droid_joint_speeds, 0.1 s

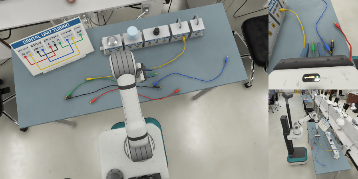R joints -3 50 123 95 -52 -9, 482 -152 60, 5 -78 -62, -100 -7 1, 30. Torso joints 524. Base. Camera 108 18 1367, 21 -3 -98, -16 -99 0

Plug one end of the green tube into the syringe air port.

[0.04, 0.18, -0.09, -0.12, 0.01, 0.12, 0.73, 0.000, 0.000, 0.000, 0.00]
